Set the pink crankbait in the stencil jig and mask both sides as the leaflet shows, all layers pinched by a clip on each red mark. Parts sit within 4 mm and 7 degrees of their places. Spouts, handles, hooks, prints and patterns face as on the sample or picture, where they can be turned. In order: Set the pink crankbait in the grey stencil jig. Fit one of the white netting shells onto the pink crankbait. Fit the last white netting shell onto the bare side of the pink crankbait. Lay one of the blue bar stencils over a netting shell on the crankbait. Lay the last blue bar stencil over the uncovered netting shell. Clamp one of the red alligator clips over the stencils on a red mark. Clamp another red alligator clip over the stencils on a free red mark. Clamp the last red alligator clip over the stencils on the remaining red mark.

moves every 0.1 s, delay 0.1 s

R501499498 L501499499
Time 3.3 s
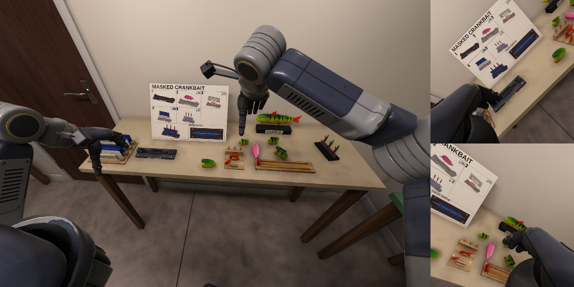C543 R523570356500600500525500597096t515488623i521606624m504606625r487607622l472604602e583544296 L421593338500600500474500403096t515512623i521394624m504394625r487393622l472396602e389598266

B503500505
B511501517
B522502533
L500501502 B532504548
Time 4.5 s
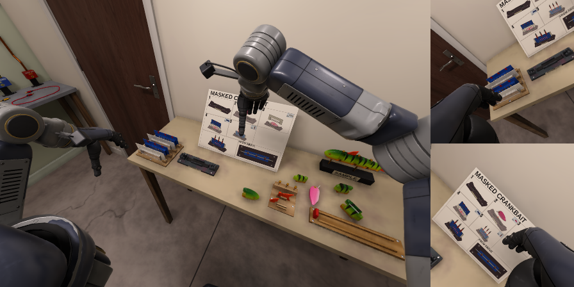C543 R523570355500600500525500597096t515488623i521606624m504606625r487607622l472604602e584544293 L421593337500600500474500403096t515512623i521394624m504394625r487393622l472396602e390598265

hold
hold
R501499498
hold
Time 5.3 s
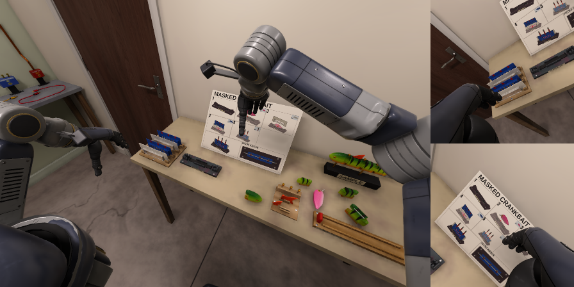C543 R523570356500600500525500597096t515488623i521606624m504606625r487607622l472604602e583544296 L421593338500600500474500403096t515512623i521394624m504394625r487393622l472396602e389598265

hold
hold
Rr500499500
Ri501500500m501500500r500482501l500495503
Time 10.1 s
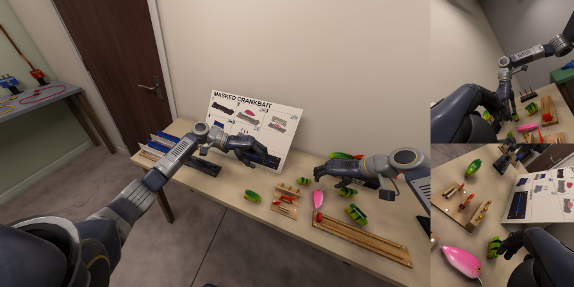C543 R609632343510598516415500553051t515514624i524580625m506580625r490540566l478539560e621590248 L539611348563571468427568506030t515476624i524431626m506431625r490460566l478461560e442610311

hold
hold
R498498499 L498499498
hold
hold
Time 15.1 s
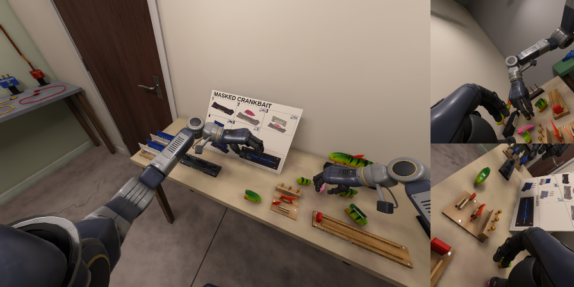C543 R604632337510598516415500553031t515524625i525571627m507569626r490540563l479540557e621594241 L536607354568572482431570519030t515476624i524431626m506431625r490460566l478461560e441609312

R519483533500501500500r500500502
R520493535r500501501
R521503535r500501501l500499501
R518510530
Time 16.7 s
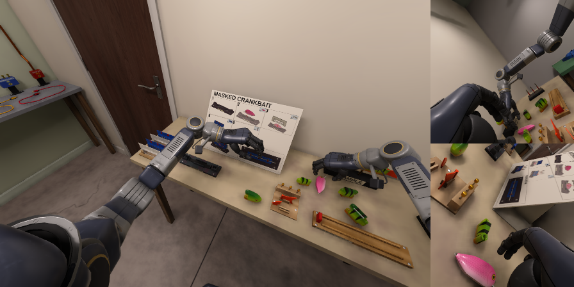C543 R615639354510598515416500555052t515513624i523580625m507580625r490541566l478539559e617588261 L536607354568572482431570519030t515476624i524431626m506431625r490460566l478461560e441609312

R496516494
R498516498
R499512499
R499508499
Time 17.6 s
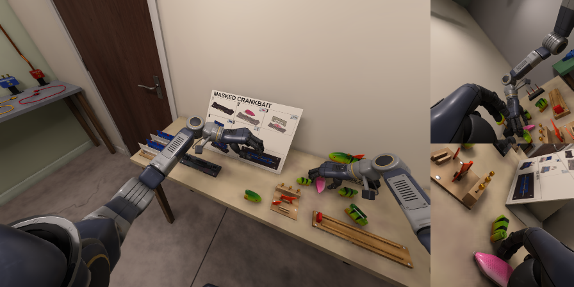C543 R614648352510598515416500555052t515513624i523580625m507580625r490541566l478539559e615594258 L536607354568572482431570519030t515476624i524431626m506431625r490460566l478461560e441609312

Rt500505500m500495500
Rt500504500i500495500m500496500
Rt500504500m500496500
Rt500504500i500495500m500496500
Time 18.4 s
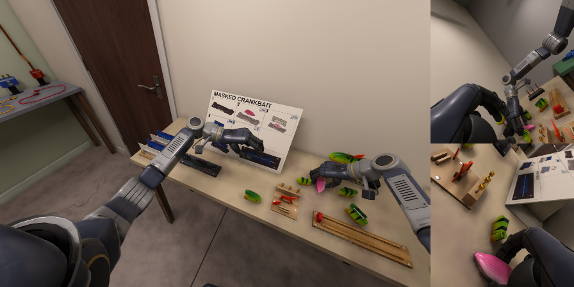C543 R614648352510598515416500555033t515523624i523570625m507570625r490541566l478539559e616594258 L536607354568572482431570519030t515476624i524431626m506431625r490460566l478461560e441609312

Rt500501500i501500500m500499500
Rt500506499i500498499m500497499
Rt501511498i500497499m500495499r500500497l501500498
Rt501512497i499494498m499494498
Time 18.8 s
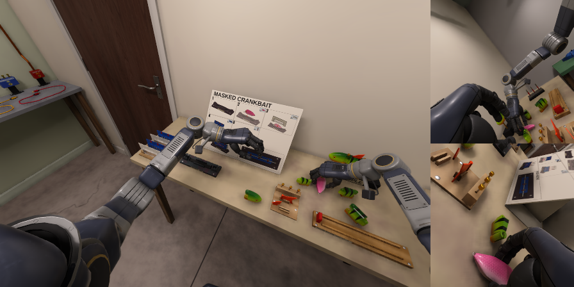C543 R614648352510598515416500555032t515522624i524569625m507570625r490541566l478539559e616594258 L536607354568572482431570519030t515476624i524431626m506431625r490460566l478461560e441609312

Rt501511498i499494499r500500497l501501497
Rr500500497
Rl500500498
Rr499500497l500500498
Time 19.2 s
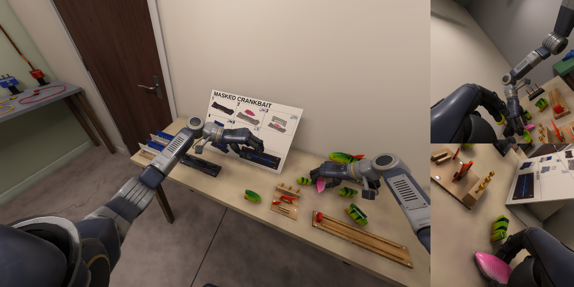C543 R614648352510598515416500555030t515524624i523568625m506570625r491541562l479540556e616594258 L536607354568572482431570519030t515476624i524431626m506431625r490460566l478461560e441609312

hold
R499496499t500511498r500501497l500501498
R499486499
R498474499501500500500t500510498r500501498l500501498e506489499
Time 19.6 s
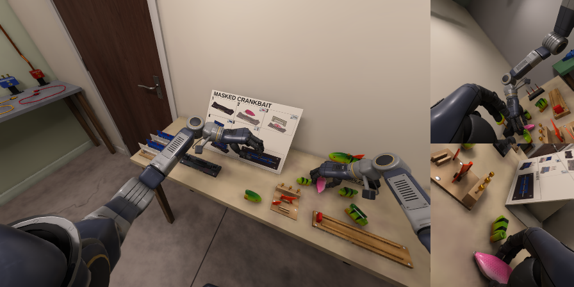C543 R614647352510598515416500555030t515524624i523568625m506570625r490541558l479541553e616594258 L536607354568572482431570519030t515476624i524431626m506431625r490460566l478461560e441609312

R493462498502498501500t500507499i500496499m500496499l500501498e508486497
R484458497504494503500r499501499e506489496
R468465495508489505500e502501494
R457475494511485507500r500501499e498511492
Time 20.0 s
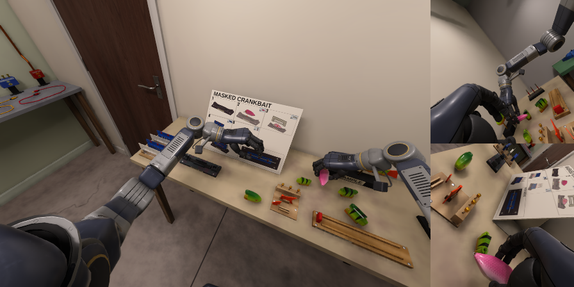C543 R609631352506598521413495549030t515523624i524568625m506570625r490542557l478542551e619589256 L536607354568572482431570519030t515476624i524431626m506431625r490460566l478461560e441609312

R451481493513482509500t501509498e494516495
R450483493513481511500t501510498i499495499e492517499
R449486494512481512500t501512498m500495499e489517504
R449488494511481512500e487517508
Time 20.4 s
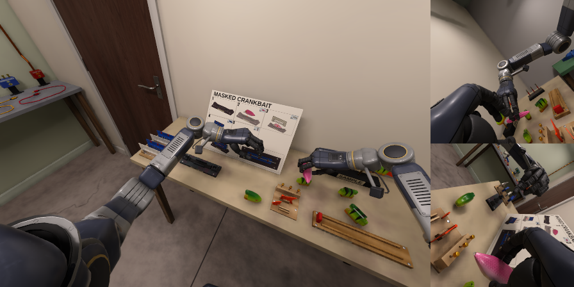C543 R587623350484591537406475521030t515523624i523568625m506570625r490543556l478542551e617595253 L536607354568572482431570519030t515476624i524431626m506431625r490460566l478461560e441608312

R449489494510481513500t501510498e485515511
R449492495510481514500e483514514
R448494495509481515500e481513518
R451496495507482514500t500507499i500496499m500496499e480511520
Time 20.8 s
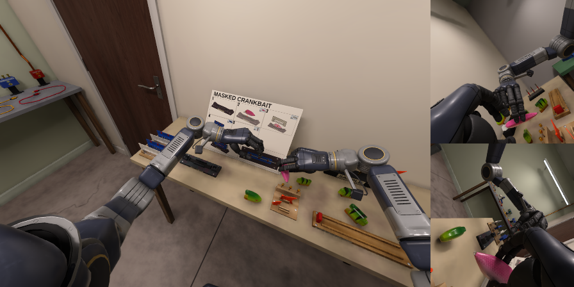C543 R563619348455579542411456489030t515524624i523568625m506570625r490543556l478542551e611602257 L536607354568572482431570519030t515476624i524431626m506431625r490460566l478461560e441609312

R460498497506485511500e482508518
R472500497504490508500t500507498e487504514
R486500498502495505500
hold
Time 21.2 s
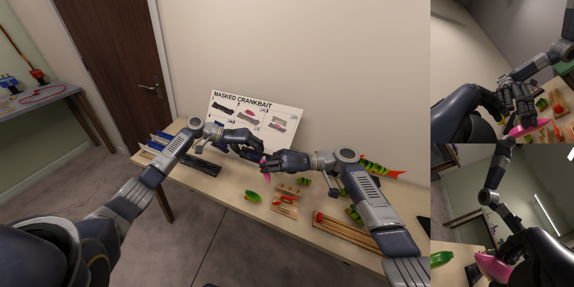C543 R547618346436568537423444469030t515523624i524568625m506570625r490543556l478542551e604606263 L536607354568572482431570519030t515476624i524431626m506431625r490460566l478461560e441609312

hold
hold
hold
L503504499500501498500
L507508498499502497500
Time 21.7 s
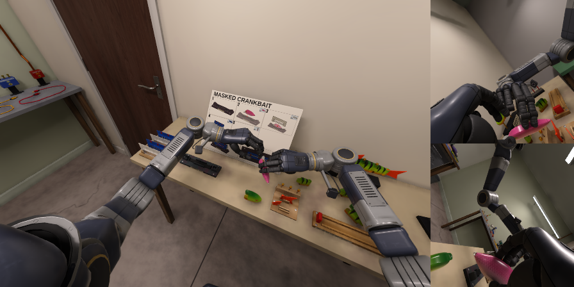C543 R547618346435567537424444468030t515523624i524568625m506570625r490543556l478542551e603606264 L536607354568572482431570519030t515476624i524431626m506431625r490460566l478461560e441609312

L510511497499502497500
L512513497500501497500
L512513496
L511511495
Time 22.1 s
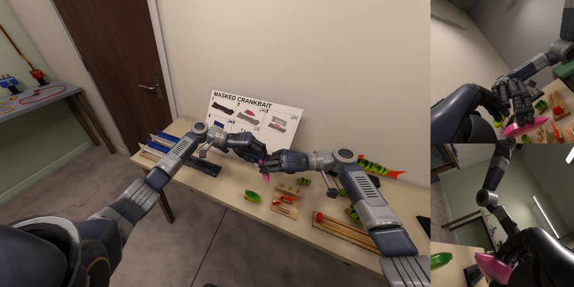C543 R547618346436567537424444469030t515523624i524568625m506570625r490543556l478542551e603606264 L540612354570568480435573520030t515476624i524431626m506431625r490460566l478461560e445610311

L508508496
L506505497
L503502498i500499500
hold
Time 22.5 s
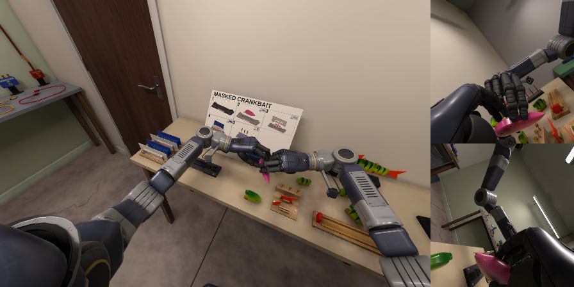C543 R547618346436567537424444469030t515523624i524568625m506570625r490542556l478542551e603606264 L544616353571568480435573520029t515476624i524432626m506431625r490460566l478461560e447611310

Li500498500
Lt500495500i500505500m500505500
hold
Lt500495500i500505500m500505500
Lt500495500i500506500m500505500
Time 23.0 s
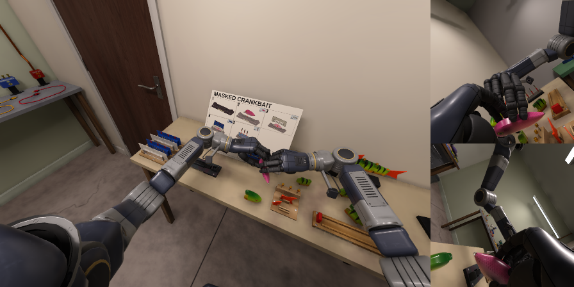C543 R547618346435567537424444468030t515523624i524568625m506570625r490542556l478542551e603606264 L545616352571568480435573520022t515472625i524436626m506435625r490460566l478461560e448611310

Rt501508499 Lt500495500i500505500m500505500
Lt500495500i500506500m500505500
Lt500500499i500501500m500505500
Lt500498499i499502499m500501499
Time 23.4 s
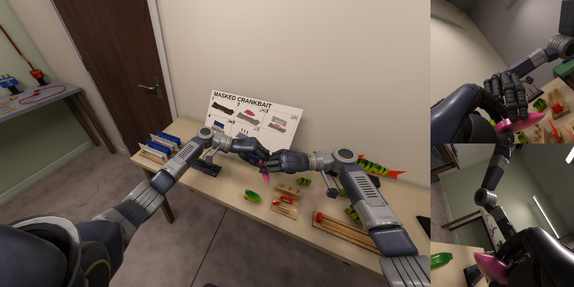C543 R547618346436567537424444469030t515523624i524568625m506569625r490542556l478542551e603606264 L545616352571568480435573520014t515469625i524440626m506440626r490460566l478461560e448611310

Lt500492498i499505498m500502498r500499499
Lt501487497i499507498m500503498r500500497l500500497
Lt501485496i499508498m500505498l501500497
Lr500500497
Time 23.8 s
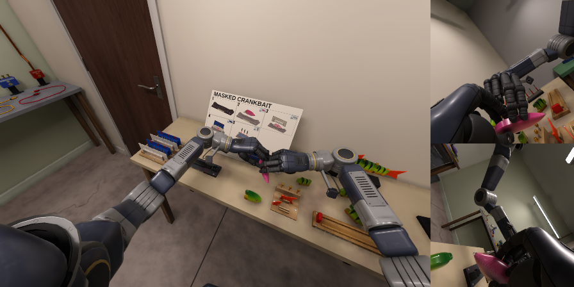C543 R547618346436567537424444468030t515523624i524568625m506570625r490542556l478542551e603606264 L545616352571568480435573520013t515468625i524440626m506441625r490460565l478461559e448611310

L499500499500501500500t501487496i498509497r500500497l501499498
Ll501499498
Lr500500497l500500498
Ll500500498
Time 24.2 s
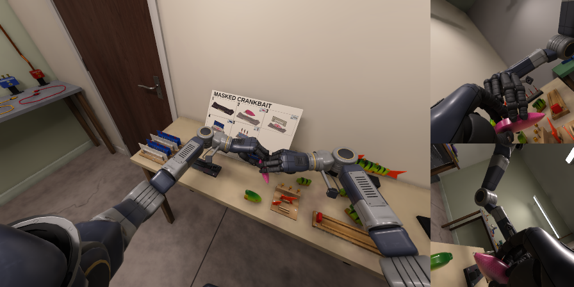C543 R547618346436567537423444468030t515523624i524568625m506570625r490542556l478542551e603606264 L545616352570568480435573520012t515467624i524440626m506441625r490460561l479460555e448611311

Lr500499497l500500498
Rt500504499i500498499m500498499
Rt500499500i500499500m500499500 Lr500499498l500499498
Rt500498500i500502500m500502500
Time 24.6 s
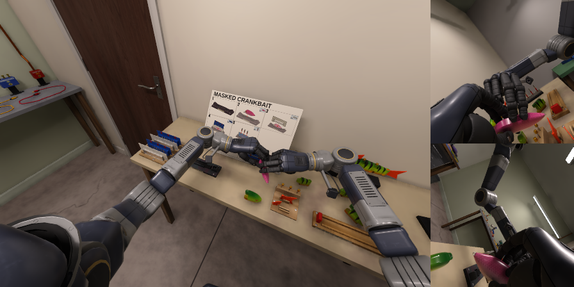C543 R547618346436567537424444468031t515523624i524568625m506570625r490542556l478542551e603606264 L545616352570568480435573520012t515467624i524440626m506441625r490459558l479460553e448611311

Rt500498500i500503500m500503500
Rt500497500i500504500m500504500 Lr500499499l500499499
Rt500495500i500507500m500506500r500499502l500499501
Rr500497503l501497503
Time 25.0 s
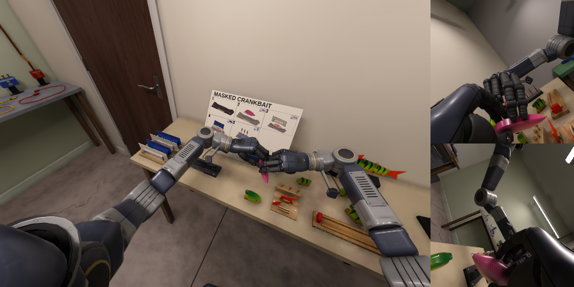C543 R547618346436567537424444468038t515519624i524572625m506573625r490542556l478542551e603606264 L544616352570568480435573520012t515468624i524441626m506441625r490459557l478458551e448611311

Ri500504500r500499506l500499504 Lr499498499
Rr500499504l500499503
Rl500500502
Rr500500502l500500503
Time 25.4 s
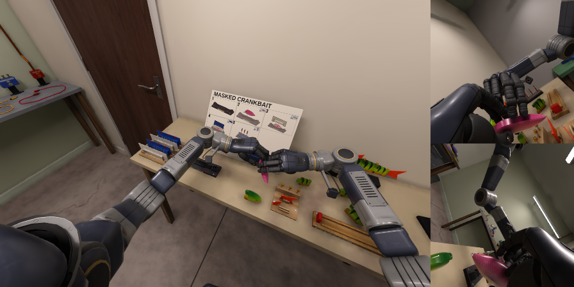C543 R547618346436567537424444468046t515516624i524577625m506577625r490540562l478540555e603606264 L545616352570568480435573520012t515468624i524441626m506441625r490457556l478458551e448611311

Rr500500502
Rr500500502l501500502
Rr500500502l501500502
Rr500500502
R503496497 L495497501499497502500
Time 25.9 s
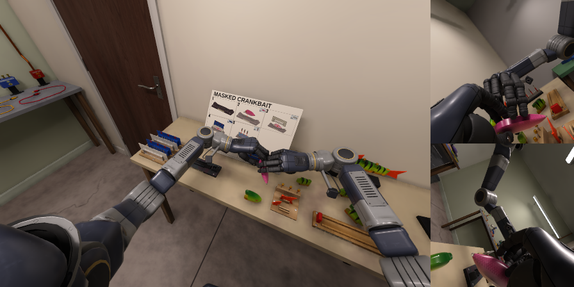C543 R547618346436567537424444468046t515516624i524577625m506577625r490540565l479540559e603606264 L545616352570568480435573520012t515468624i524441626m506441625r489457556l478458551e448611311

R508490494r500500501l500499501 L486493504498492505500e483500498
R514483490499501499500 L474490509496486510500
R518478487499503499500 L463488514494480514500
R514480489498509498500t500509500i500492500m500491500 L457490517492477516500
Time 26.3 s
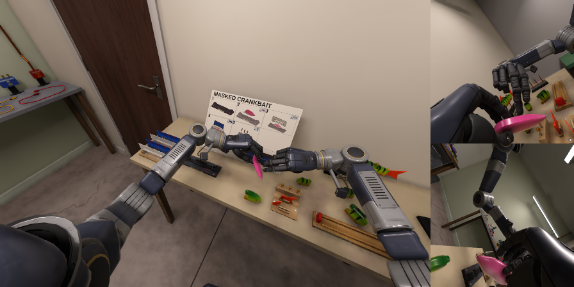C543 R552613343437568537423444470046t515516624i524577625m506577625r490540566l479539560e605605262 L536613356565575487425566506012t515468624i524441626m506441625r489457556l478458551e441611309

R503487494495517497500t500512500i500488500m500488500 L456494518490476515500t503487496
R493495500493523497500t500512500i500488500m500488500e504510474 L456498519488476514500e469490496
R487499503492527497500t500502499i500499499m500498499e503510475 L456503519486476513500e471487497
R485501505491529497500t501507498i499497499m500496498r500500498l500501498e501508478 L456507520484476511500
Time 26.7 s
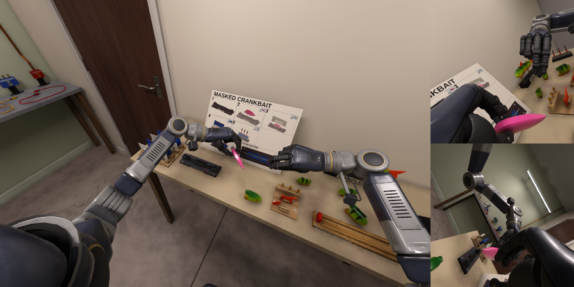C543 R553608343452574547416446497022t515528624i524565625m506565626r490540566l478539560e608608252 L517612365550587494417546468012t515468624i524440626m506441625r489457556l478458551e426609306

R485501505491530498500t500499500i500500501m500499500r499500500l501500500e502504484 L456511520483476510500
R485500505492530499500t500503500i500497500m500497500r500500499l501500499 L457514519483476508500
R485501505492528501500t500506499i500496499m500497499r500501498l500500498 L459517518484477506500
R486501506492527502500t500500501i500499500m500500501r500500501l500500501 L460520517484479504500
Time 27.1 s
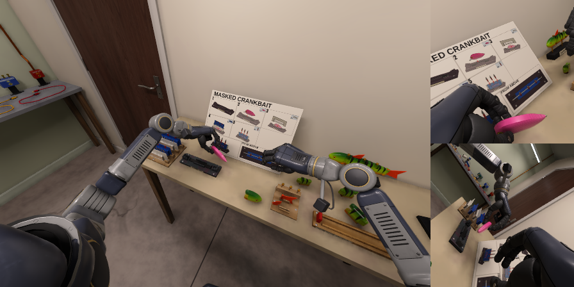C543 R548609346477582553423451541018t515530624i524564625m506563625r490540565l479539559e610610245 L497618373541590488431522431012t515468624i524440626m506441625r489457556l478458551e417605303

R486501506492528502500t500499500m500500501l500500501 L461524518484479502500
R486500506492529503500t500497501i500502501m500501501 L463525516485480500500e494499495
R487500507492530505500i500500501 L471521512488485500500e495498497
R487501508493531506500t500500501i500499500 L480514508492490500500
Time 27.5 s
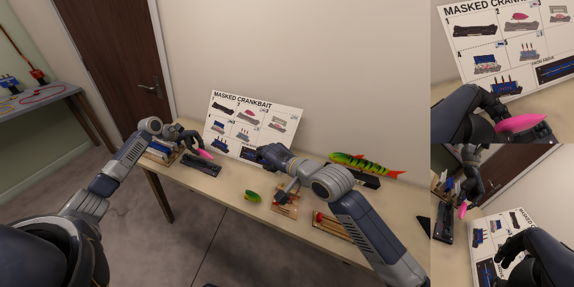C543 R542610348494587548449456574018t515530624i524564626m506563625r490540566l479539559e606612251 L481628380544587480455502411012t515468624i524440626m506441625r489457556l478458551e413605300

R488502508493531506500 L492507503
R489502507494531507500
R489502507495531508500 L501499498
R489502506496529507500
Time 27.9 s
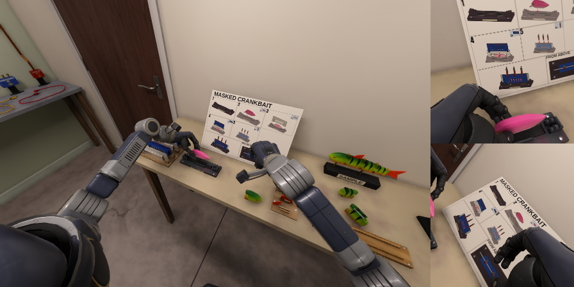C543 R537611351505592539492461592017t515530625i524563625m506563625r490540566l479539559e591616264 L478631382546586478461497408012t515468624i524440626m506441625r489457556l478458551e413605300

R491501505497523506500 L500499499500499500500
R494500503498516504500e485492519 L501499499
R498500500499508502500
hold
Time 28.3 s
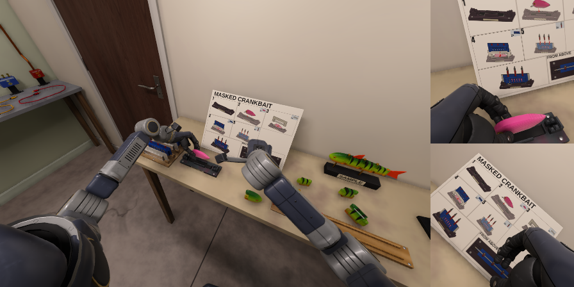C543 R534611354508594533523466591017t515530625i524563625m506563625r490540566l479539559e581614275 L478631382546586478462497408012t515468624i524440626m506441625r489457556l478458551e413605300

hold
R501499499
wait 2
R502500499 L501498499
L502498499
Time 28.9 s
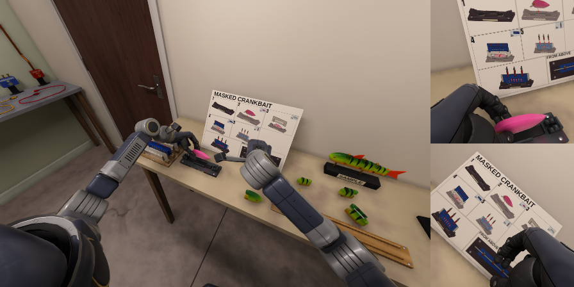C543 R534611353508594533524466591017t515530625i524563625m506563625r490540566l479539559e580613276 L478631382546586478462497408012t515468624i524440626m506441625r489457556l478458551e413605300

hold
hold
L500505499501501500500
L500511498502501500500
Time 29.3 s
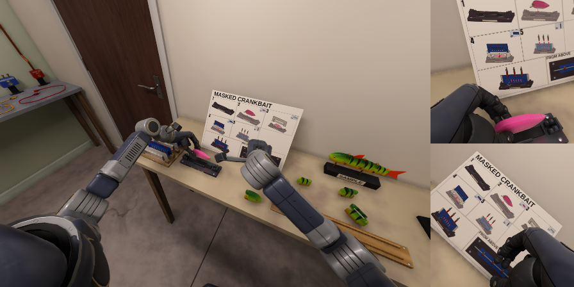C543 R534612354508594533524466591017t515530625i524563625m506563625r490540566l479539559e580613276 L478631382546586478462497408012t515468624i524440626m506441625r489457556l478458551e413605300

L500516498502500500500
L500518499503500500500
L500516499
L500512498
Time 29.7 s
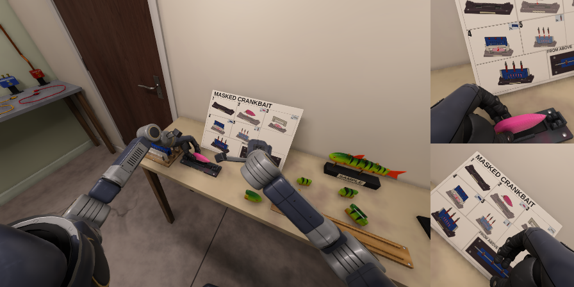C543 R534612354508594533524466591017t515530625i524563625m506563625r490540566l479539559e580613276 L478638382546587481461500408012t515468624i524440626m506441625r489457556l478458551e414609297

L500507498500500501500
L500504499
L501502499
hold
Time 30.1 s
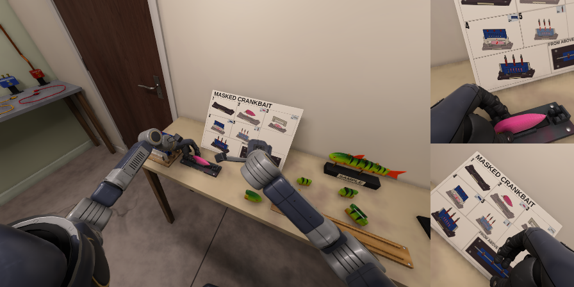C543 R534612354508594533524466591017t515530625i524563625m506563625r490540566l479539559e580613276 L477642382545587481461500408012t515468624i524440626m506441625r489457556l478458551e415610296

hold
Lt501494499i500504499m500503499
Lt499500500i500501500m500500501
Lt500501500i500498500m500498500
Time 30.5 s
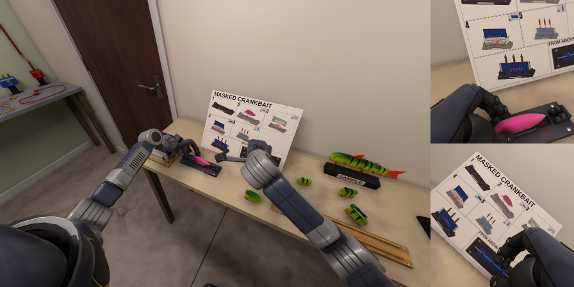C543 R534612354508594533524466591017t515530625i524563625m506563625r490540566l479539559e580613276 L478642382545587481461500408013t515469625i524440626m506441625r489457556l478458551e415610296

Lt500502500i499497500m500497500
Lt500503500i500496500m500495500
L501499499t500507500i500491500m500490501r500501502l500501501
Lt500506499i500492499m500488501r501504503l501502505
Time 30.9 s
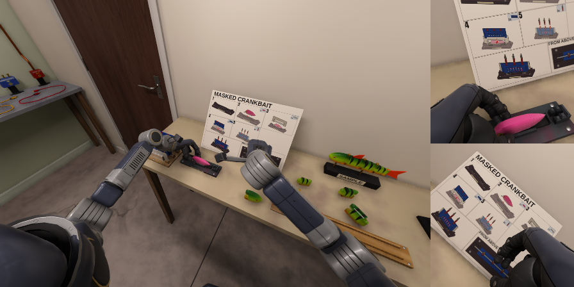C543 R534612354508594533524466591017t515530625i524563625m506563625r490540566l479539559e580613276 L478642382545587481461500408019t515472625i524437626m506440624r489457556l478458551e415610296

Lt500502499i500495499m500487501r500501505l500501503
Lm500496501r500501503l501501505
Lm500501500r500499505l501501504
Li500501500m500503500
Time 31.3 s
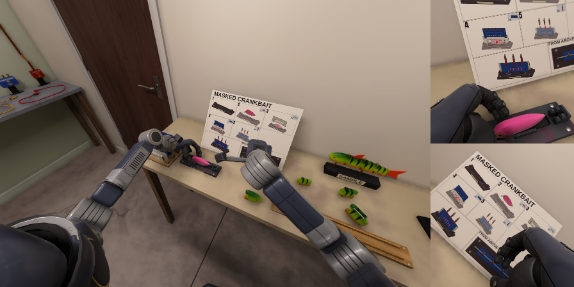C543 R534612354508594533524466591017t515530625i524563625m506563625r490540566l479539559e580613276 L478642382545587481461500408032t515476624i524430625m506428625r490459561l478460556e415610296

Lr500499503l501501502
Lr500500502
Ll500500501
Lr500501501
L501494499r500501501
L501484499e495492505
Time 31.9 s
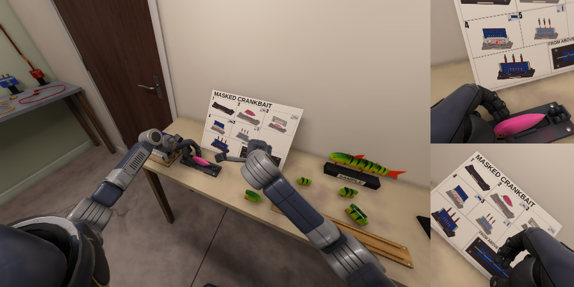C543 R534612354508594533524466591017t515530625i524563625m506563625r490540566l479539559e580613276 L478642382545587481461500408030t515476624i524431625m506430625r490459565l479461559e415610296

L497474497502502501500
L490466493504505502500
L481465487509510504500
L471471480514516507500
